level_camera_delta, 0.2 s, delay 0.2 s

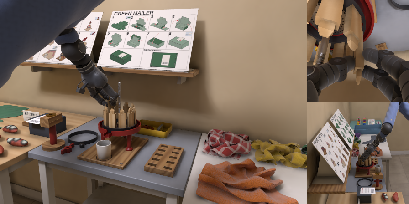R -174 207 824, 33 79 51, -81 -3 58, 7, tips 0 -14 176, 15 16 178, -15 14 178. Base. Camera 395, 1 24 97, 100 -3 0

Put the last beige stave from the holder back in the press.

R499504500500500500493t500514494i500489496m500489496
